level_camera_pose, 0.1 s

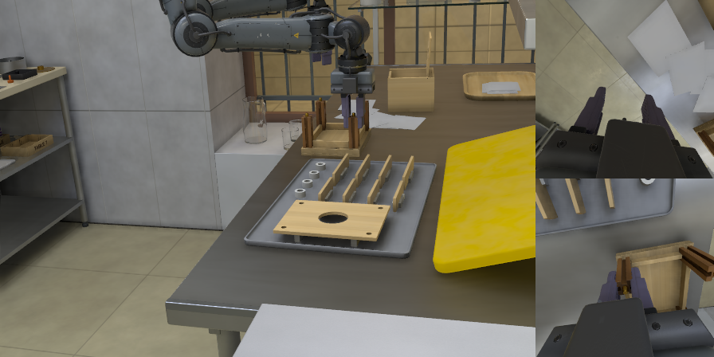R 172 442 1564, 0 100 0, -96 0 28, 21. L 135 382 2065, 0 100 0, 40 0 -92, 56. Base. Camera 523, -2 34 94, 100 7 0
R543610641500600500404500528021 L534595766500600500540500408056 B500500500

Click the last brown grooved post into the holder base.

R542612641500600500404500528000
